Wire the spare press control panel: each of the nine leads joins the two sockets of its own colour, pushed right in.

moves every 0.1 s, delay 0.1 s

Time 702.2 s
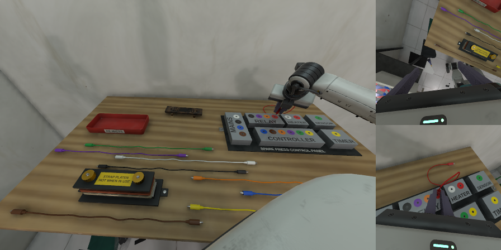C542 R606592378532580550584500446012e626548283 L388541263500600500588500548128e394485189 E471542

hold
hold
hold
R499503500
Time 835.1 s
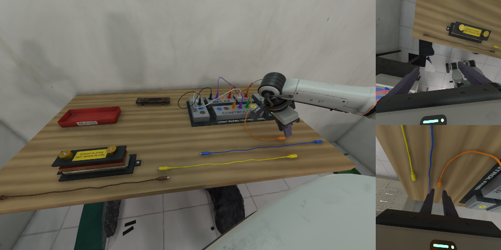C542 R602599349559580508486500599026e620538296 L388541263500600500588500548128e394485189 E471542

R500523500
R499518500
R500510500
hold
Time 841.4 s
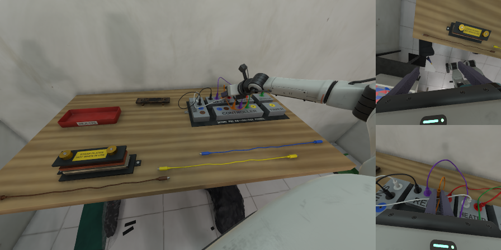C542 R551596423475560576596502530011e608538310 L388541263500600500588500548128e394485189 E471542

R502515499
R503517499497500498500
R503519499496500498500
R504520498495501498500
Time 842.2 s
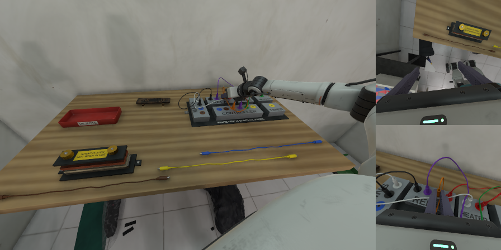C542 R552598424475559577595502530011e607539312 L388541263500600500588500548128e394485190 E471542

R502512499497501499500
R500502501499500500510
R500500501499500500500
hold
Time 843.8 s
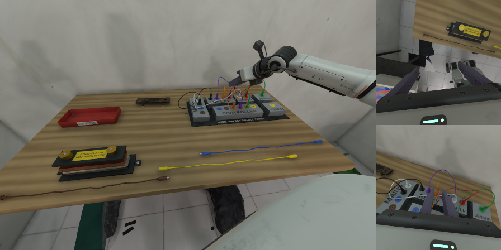C542 R558572410476564573594496534026e617536300 L388541263500600500588500548128e394485189 E471542

R525490476491490486500
R527495476490490486500
R528499477490491486500
R528501478491491486500
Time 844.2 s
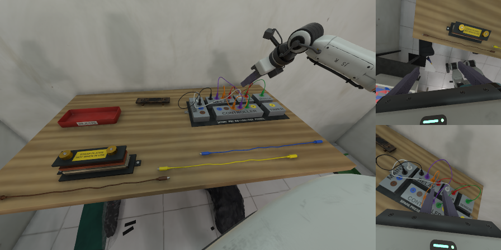C542 R569568399482578560585482549026e619536297 L388541263500600500588500548128e394485189 E471542

R528502478491491486500
R529502478491491485500
R529502478491491486500
R529502478491491486500
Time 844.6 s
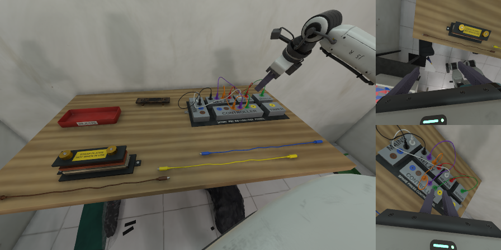C542 R582568389492588547572472563026e620536295 L388541263500600500588500548128e394485189 E471542

R529502478491491486500
R528502478491491486500
R528502478491491485500
R528502479491491485500
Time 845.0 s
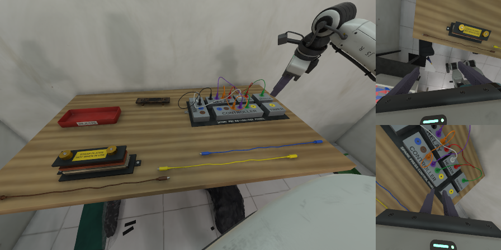C542 R595569379506593535556468576026e621536294 L388541263500600500588500548128e394485189 E471542

R528503479491492486500
R529503478490492486500
R529502478491491486500
R528502478491491486500
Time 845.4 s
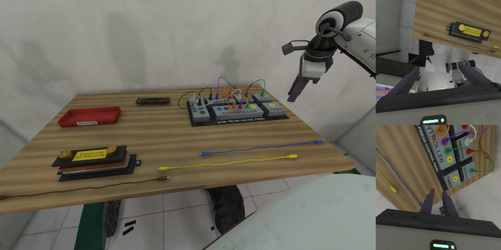C542 R607570370522594524538469587026e622537292 L388541263500600500588500548128e394485189 E471542

R528502477491491486500e504507493 Le500500501
R528502478491491486500
R528505479491491486500
R528509478491491485500e508501485
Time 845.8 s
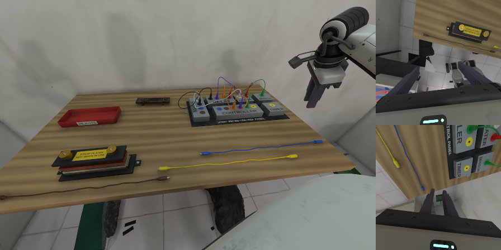C542 R620571360539590516518475595026e625539288 L388541263500600500588500548128e394485189 E471542

R527512479491491485500e509500482
R525515481491491486500
R523520483491491486500
R520526485491491486500
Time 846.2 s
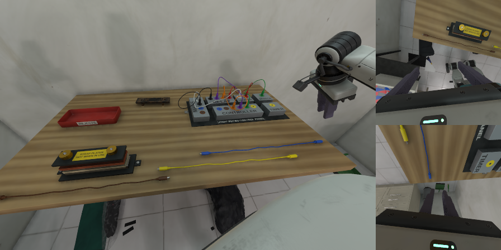C542 R632577351557581512500486599026e628540280 L388541263500600500588500548128e394485189 E471542

R517533486492492488500
R514538488493493490500
R511536491496496493500
R506530495e500500497
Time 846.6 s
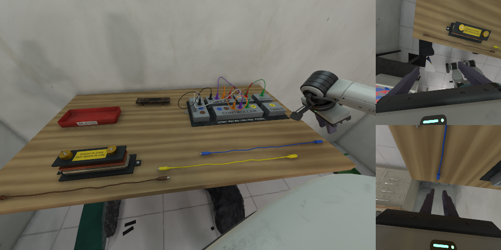C542 R639592345569571510487499599026e630539274 L388541263500600500588500548128e394485189 E471542

R502517498e500502499
R501505500500500501500e500502499
hold
hold
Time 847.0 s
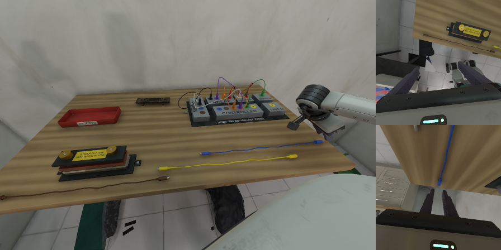C542 R640598344570571510486499599026e630540273 L388541263500600500588500548128e394485189 E471542

R500511500499500500500
R499522500499501500500
R499523500
R499518500
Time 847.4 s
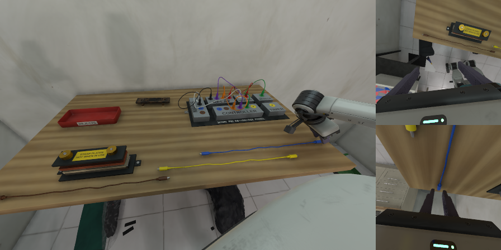C542 R640604344570571509487500599026e630539275 L388541263500600500588500548128e394485189 E471542

R500510500
hold
R500501500
R500501500500500500474
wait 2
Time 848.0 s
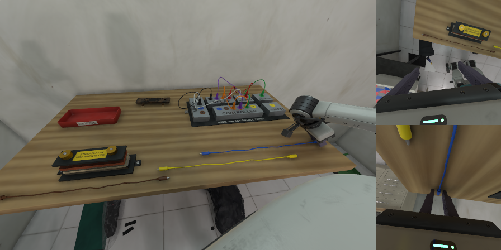C542 R640608344570570509487500599026e629539276 L388541263500600500588500548128e394485189 E471542

hold
hold
hold
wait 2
R498491502
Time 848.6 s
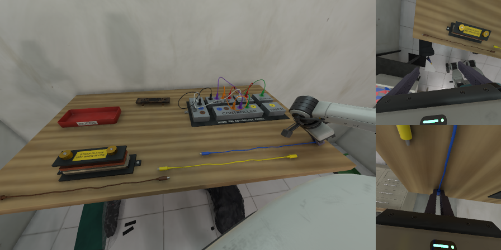C542 R640608344570570509487500599012e629539276 L388541263500600500588500548128e394485189 E471542

R494480504500500502500
R488469506502503505500
R482463508504505508500e499505502
R477466509505506511500
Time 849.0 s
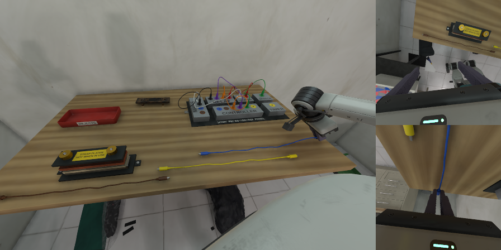C542 R637600346568573509489498599012e629539276 L388541263500600500588500548128e394485189 E471542

R475472510505508514500
R472478512505508515500
R469482513506508514500
R467486513507508514500
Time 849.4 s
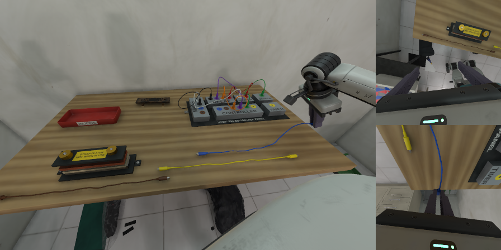C542 R626587350552585508501490599012e628540280 L388541263500600500588500548128e394485189 E471542

R466489513506508515500
R466491513506508515500
R466492513506508515500
R465492513507508515500
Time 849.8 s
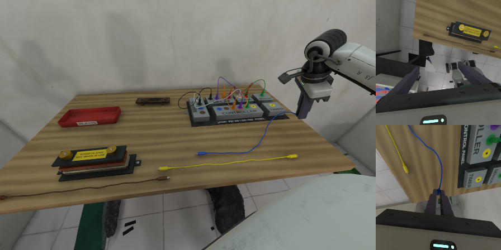C542 R611581356534593511517482597012e625539286 L388541263500600500588500548128e394485189 E471542

R465492514507508515500
R465492514506508515500
R465492513506508515500
R465492513507508515500
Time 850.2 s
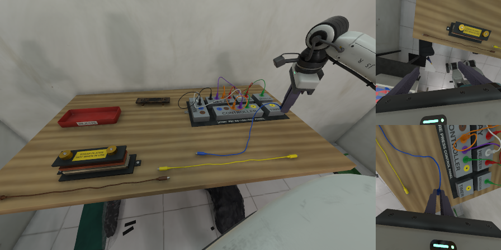C542 R595578362514598517533479592012e623538290 L388541263500600500588500548128e394485189 E471542

R465492513507507515500
R466492513506507515500
R466493514506508515500
R465495515506508515500
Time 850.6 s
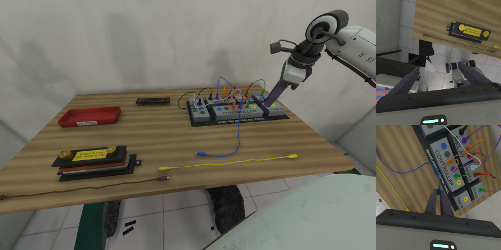C542 R580574367494596526549480585012e622537292 L388541263500600500588500548128e394485189 E471542

R465496516507508515500
R466499517507508515500
R466503518506508515500
R468507520506507515500
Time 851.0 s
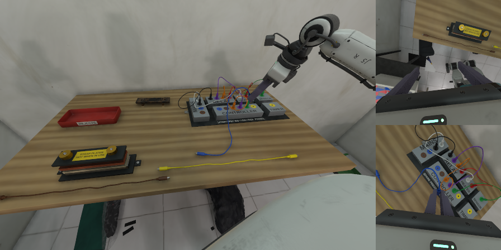C542 R564573375477590537563485576012e622537293 L388541263500600500588500548128e394485189 E471542

R471511521507507515500
R474516522507508515500
R476521524507508515500
R477526525506506512500
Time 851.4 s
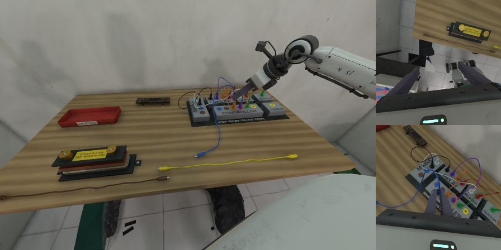C542 R551577384463579548574494567012e622537293 L388541263500600500588500548128e394485189 E471542

R480529524504505508500
R486526517502503504500
R493521509
R498512503
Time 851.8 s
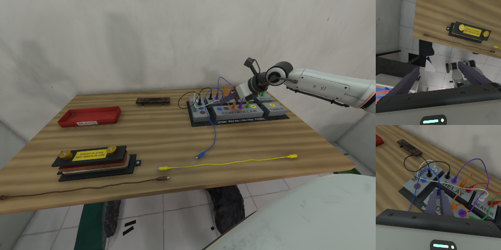C542 R542589393456571555579501561012e619538297 L388541263500600500588500548128e394485189 E471542

R500504501
hold
hold
hold
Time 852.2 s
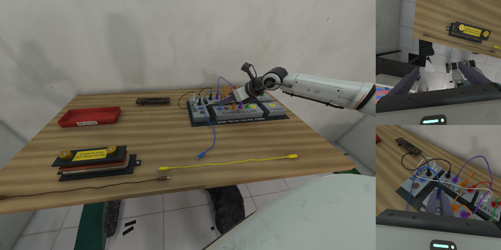C542 R541592394456571556579501561012e618539298 L388541263500600500588500548128e394485189 E471542

R500500500
hold
hold
R500504500
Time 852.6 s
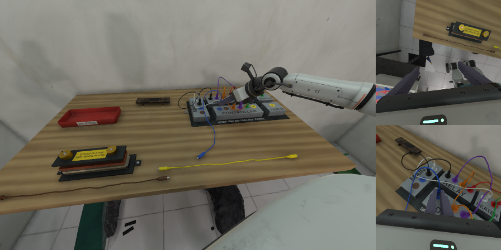C542 R541592394457571556579501561012e618539298 L388541263500600500588500548128e394485189 E471542

R500507501
R500509501
R500509500
R501508500
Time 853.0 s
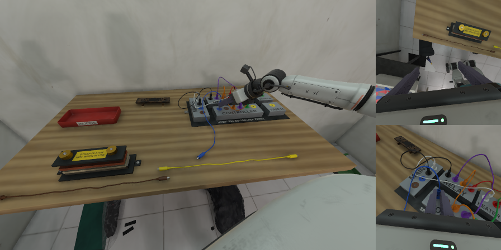C542 R541594394456571556579501561012e618539299 L388541263500600500588500548128e394485189 E471542

R501509499499500499500
R502512499498500499500
R502514499497500498500
R502517498
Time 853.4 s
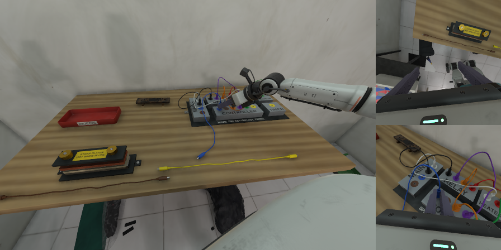C542 R541596395456570556579501561012e618539299 L388541263500600500588500548128e394485189 E471542

R502520498496500498500
R503520498496500498500
R503522497495500497500
hold
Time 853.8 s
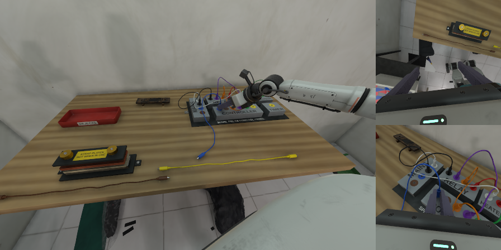C542 R541598395456570556579501561012e618539300 L388541263500600500588500548128e394485190 E471542

hold
R502511498497500498500
R500502500499500499510
R499500500500500500500
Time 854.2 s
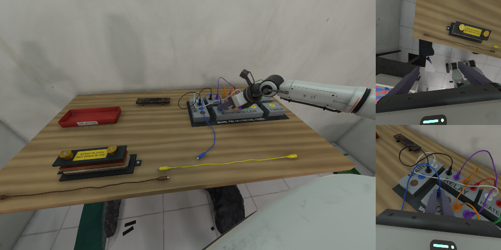C542 R541598395456570556579500561012e618539299 L388541263500600500588500548128e394485189 E471542

hold
hold
R501498499
R506491493
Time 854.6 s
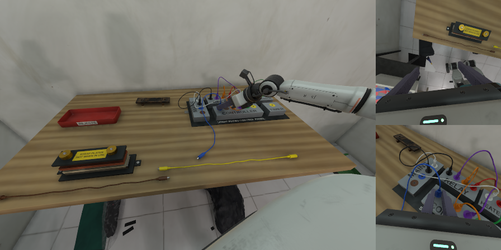C542 R541598394456570556579500561022e618539299 L388541263500600500588500548128e394485189 E471542

R510483486499500500508
R511476478497502500500
R509475472493504500500
R505480473488506500500
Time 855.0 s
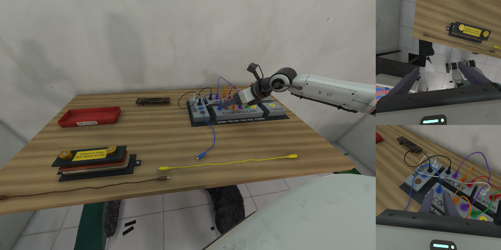C542 R545589387457572555581502559030e622538293 L388541263500600500588500548128e394485189 E471542

R500486476485508500500
R495490477484510500500
R494493478483510500500
R492495479483510500500
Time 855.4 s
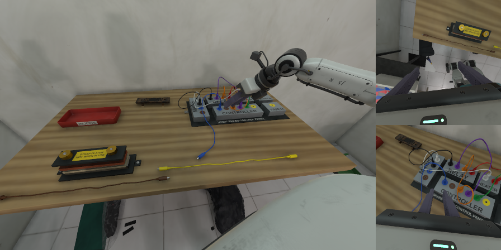C542 R545583376464583543588514546030e622538293 L388541263500600500588500548128e394485189 E471542

R490496479484510500500
R489497479484509500500
R488498479484509500500
R487500480484510500500
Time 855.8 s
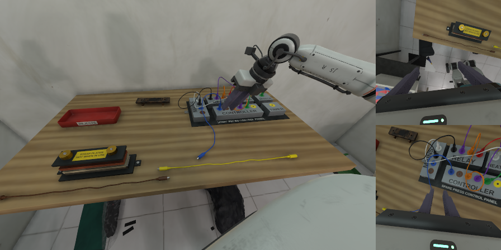C542 R541581367469591526593524528030e617537299 L388541263500600500588500548128e394485189 E471542

R487500481484510500500
R486500480484509500500
R486500480484509501500e487494512
R486500480484510501500
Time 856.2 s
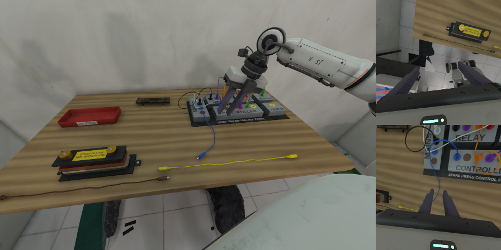C542 R535581358471596508596528508030e612536306 L388541263500600500588500548128e394485189 E471542

R487500481484510500500
R487502480484509500500
R487501480484509500500
R487501480484510500500
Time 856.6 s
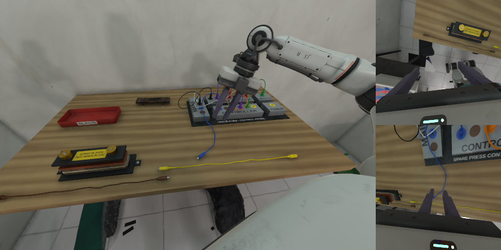C542 R529581349471595489595527486030e607534311 L388541263500600500588500548128e394485189 E471542

R486502480484510500500
R486503481484509501500
R487504481484509501500
R487506481484510500500
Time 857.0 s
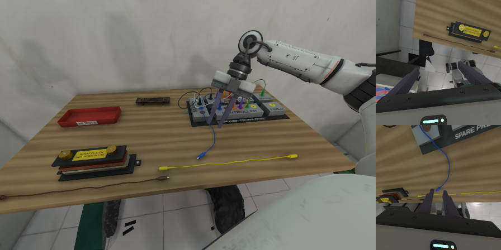C542 R523582340468590470591522466030e603534314 L388541263500600500588500548128e394485189 E471542

R487508481484510500500
R488510483484510501500
R489512484484510501500
R489516484484509500500
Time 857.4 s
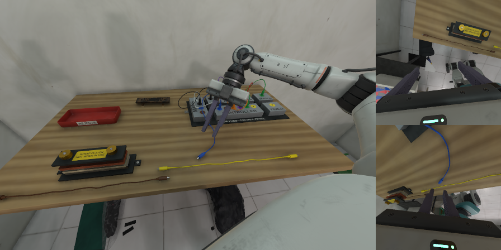C542 R517586332462580454585511448030e601537315 L388541263500600500588500548128e394485189 E471542

R489521484486508500500
R491524487491506500500
R494523490495503500500
R497514495
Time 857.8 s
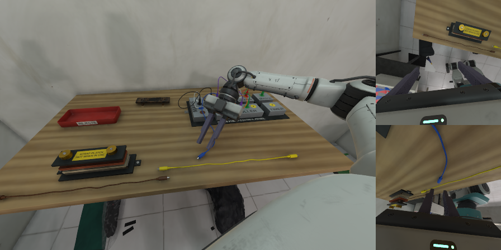C542 R513595326457571445579500438030e601541316 L388541263500600500588500548128e394485189 E471542

R499505499
hold
R500500500
R500502500
R500511500
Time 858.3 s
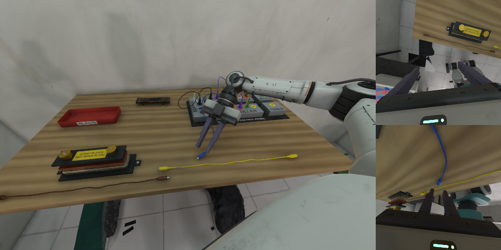C542 R513598325456571445578500438030e600542316 L388541263500600500588500548128e394485189 E471542

R500521500500500501500
R500523500
R500519500e497502502
R500510500
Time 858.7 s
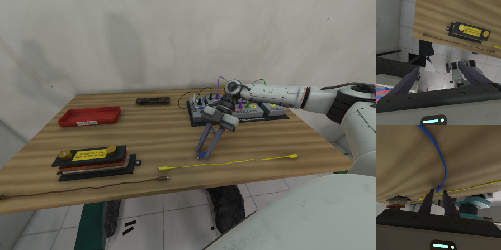C542 R513606325456570444579501438030e600544316 L388541263500600500588500548128e394485189 E471542

R500503501
hold
R500502501500500499470
hold
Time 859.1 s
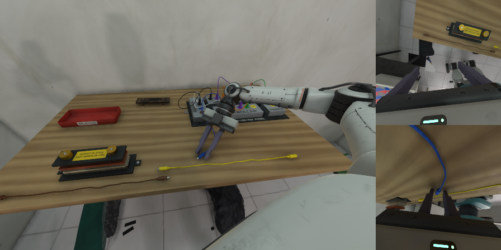C542 R513608325456570444579500438030e599544316 L388541263500600500588500548128e394485189 E471542

R500502501501500500500
hold
hold
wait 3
R501491503501500499500
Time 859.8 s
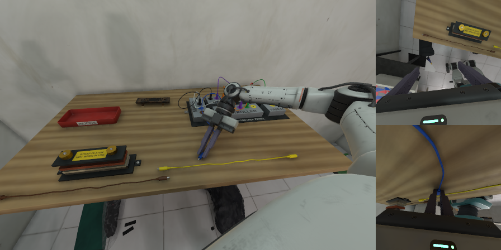C542 R513608325456570444579500438012e599544316 L388541263500600500588500548128e394485189 E471542

R501480507503499499500
R500473511508497497500
R501473514512496495500
R501475517515495494500
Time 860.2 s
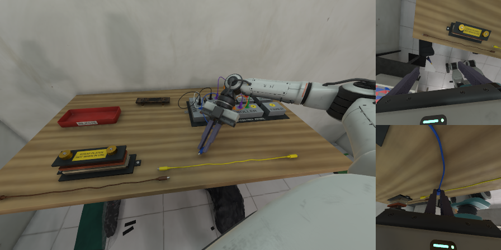C542 R513601328458575448580502440012e599542317 L388541263500600500588500548128e394485189 E471542

R501479519516495494500
R501483521516495494500
R501486522516495494500
R501488524516495494500
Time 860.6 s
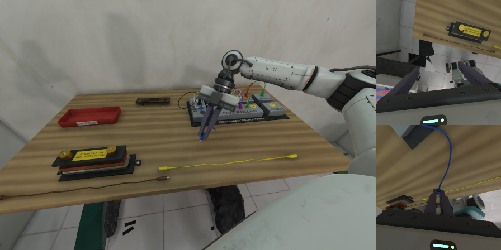C542 R513591336469588465584509447012e597536318 L388541263500600500588500548128e394485189 E471542

R501490525517495494500
R502492525517494494500
R502493526516494494500
R501494527516495494500
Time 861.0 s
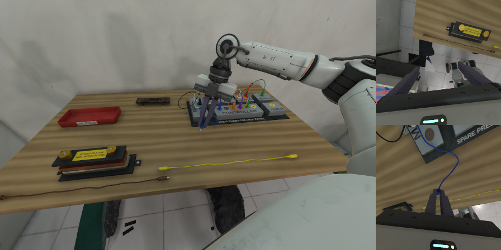C542 R514586347480597486589513457012e593532320 L388541263500600500588500548128e394485189 E471542

R502496527517495494500
R502496526517495494500
R501496526517495494500e496492501
R501497527517495494500
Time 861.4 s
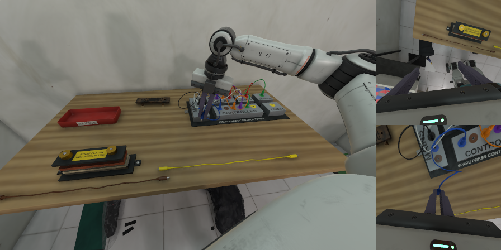C542 R515584359489599510594514468012e590529322 L388541263500600500588500548128e394485189 E471542

R502497527517495494500
R502497527516495494500
R502498527516495494500
R502499527517495494500
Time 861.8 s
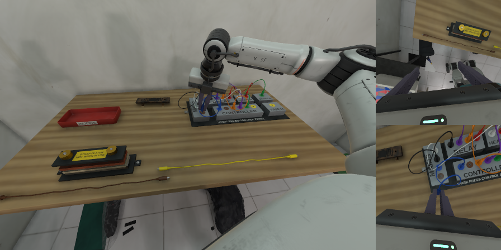C542 R515583371496594534597512479012e588527322 L388541263500600500588500548128e394485189 E471542

R502500528517495494500
R502503527517494494500
R501505527516494494500
R502510529515496495500
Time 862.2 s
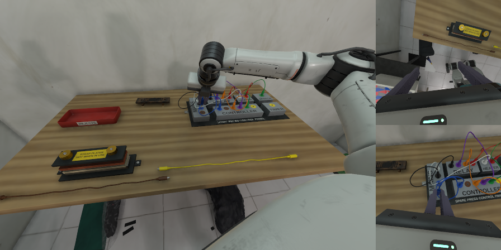C542 R516583383501582557599506489012e587529323 L388541263500600500588500548128e394485189 E471542

R502515529513496496500
R501519521
R501519511503499499500e496504502
R500512504
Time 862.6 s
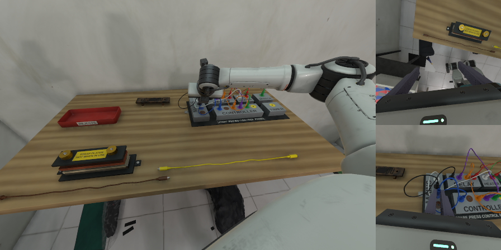C542 R517589395502571570600502496012e586533324 L388541263500600500588500548128e394485189 E471542

hold
hold
hold
R503500497
